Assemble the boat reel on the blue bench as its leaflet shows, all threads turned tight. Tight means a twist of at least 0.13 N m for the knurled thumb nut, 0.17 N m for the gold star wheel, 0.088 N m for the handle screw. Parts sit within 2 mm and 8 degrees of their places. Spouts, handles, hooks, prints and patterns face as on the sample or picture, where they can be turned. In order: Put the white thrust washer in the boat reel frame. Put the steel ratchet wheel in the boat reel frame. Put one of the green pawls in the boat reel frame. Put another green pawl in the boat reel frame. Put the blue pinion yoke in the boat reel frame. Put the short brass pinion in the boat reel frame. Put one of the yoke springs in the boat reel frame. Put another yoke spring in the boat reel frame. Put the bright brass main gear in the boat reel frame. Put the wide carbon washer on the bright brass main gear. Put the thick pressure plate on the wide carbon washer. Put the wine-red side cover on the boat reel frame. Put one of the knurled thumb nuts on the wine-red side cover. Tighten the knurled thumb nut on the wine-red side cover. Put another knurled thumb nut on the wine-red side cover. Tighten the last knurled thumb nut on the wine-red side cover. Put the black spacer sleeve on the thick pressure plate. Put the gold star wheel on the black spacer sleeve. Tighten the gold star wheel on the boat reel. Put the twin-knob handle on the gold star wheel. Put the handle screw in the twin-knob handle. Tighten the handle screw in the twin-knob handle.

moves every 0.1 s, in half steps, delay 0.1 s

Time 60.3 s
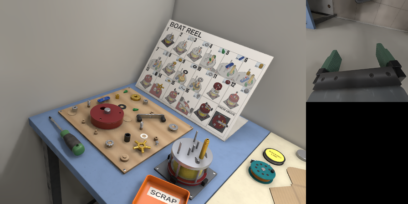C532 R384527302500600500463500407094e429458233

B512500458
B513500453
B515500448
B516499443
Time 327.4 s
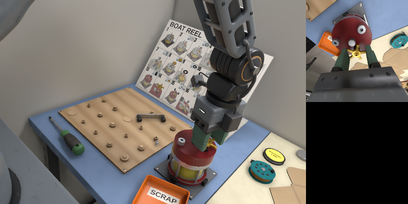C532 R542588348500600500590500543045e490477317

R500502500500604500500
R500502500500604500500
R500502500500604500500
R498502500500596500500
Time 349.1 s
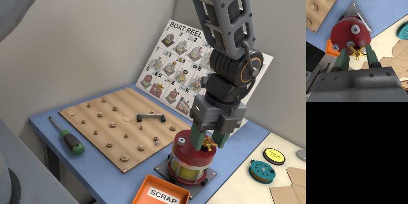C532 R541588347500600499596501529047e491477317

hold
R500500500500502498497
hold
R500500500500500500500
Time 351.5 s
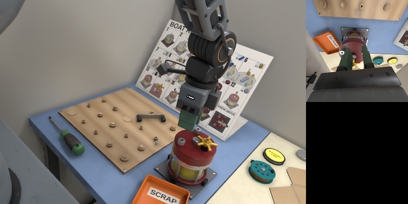C532 R531585360500600500546500589028e485475322

R484508520500464500500
R484508520500464500500
R486506520500464500500
R486508520500464500500
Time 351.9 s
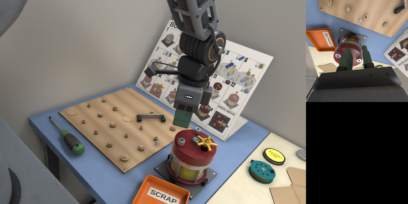C532 R528587365500600500519500598028e484476324

R486508520500464500500
R484508520500464500500
R484508520500464502500
R484508520500464502500
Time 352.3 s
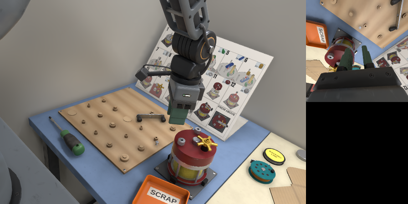C532 R525589369500600500491500600028e483477327

R484508520500464500500
R486506520500464500500
R486506520500464500500
R484508520500464500500
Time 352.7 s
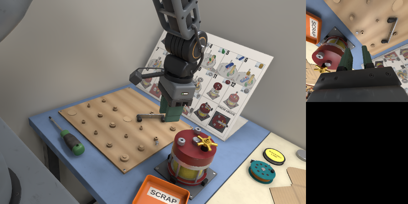C532 R521590373500600500464500593028e482478330

R484508518500464500500
R486508518500462500500
R486508520500464500500
R484508520500464500500
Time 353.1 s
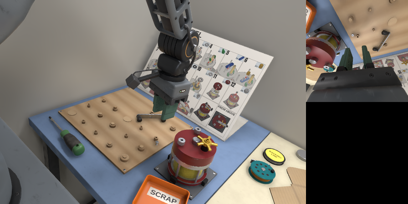C532 R518592377500600499439500579028e481480333

R484508520500464500500
R486508520500464500500
R484508520500464500500
R484506520500464500500
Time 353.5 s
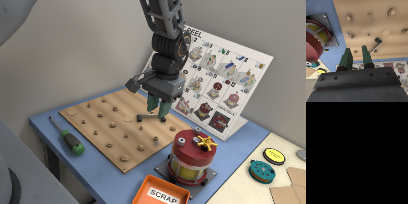C532 R514594382500600499420501560028e480481336

R486506520500464502500
R486508520500464502500
R484508520502464500500
R484508518502464500500
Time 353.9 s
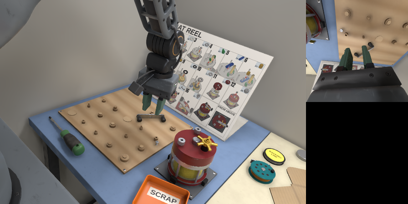C532 R511596386500600499406500535028e479483338

R484508518500464500500
R486508520500464500500
R486508520500464500500
R484510520500464500500
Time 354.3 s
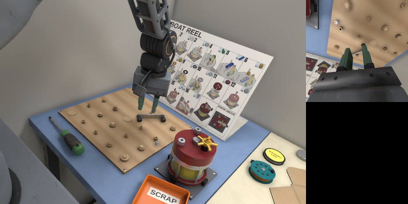C532 R508598391500600500400500508028e478485341

R486516518500466500500
R491534512500476500500
R494548508500486500500
R497542505
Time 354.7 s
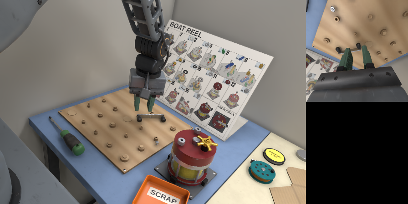C532 R505601394500600500401500485028e477488345

R500526502
R500512500
hold
hold
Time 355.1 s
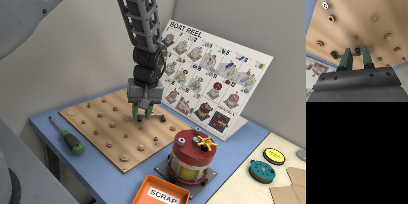C532 R504609395500600500402500481028e478493347

hold
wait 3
R502504500500498500500
R502510500
R500518500
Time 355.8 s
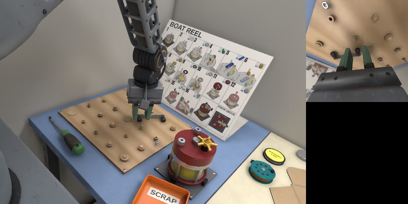C532 R504609395500600500402500481028e478493348

R500522500
R500522502
R500516502
R500512500
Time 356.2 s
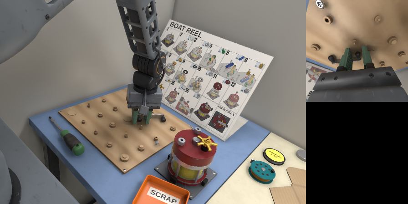C532 R504614395500600500402500481028e479496349

R500508500
hold
hold
R500500498500500500481
hold
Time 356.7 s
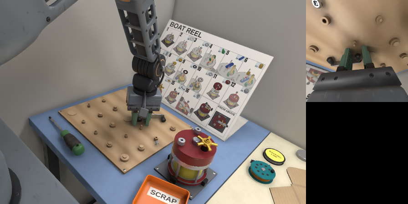C532 R504615395500600500402500481028e479497350

hold
hold
hold
hold
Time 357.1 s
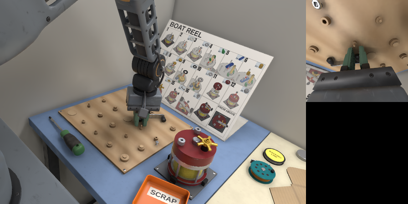C532 R504615395500600500402500481015e479497350

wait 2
R500488500
R500474500
R500452500
R500430500
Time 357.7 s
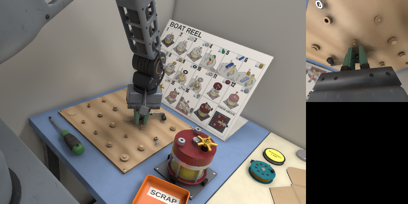C532 R504612395500600500402500481014e479495349

R500410500
R502402498500502500500
R504420491494514499500
R509446484490526500500
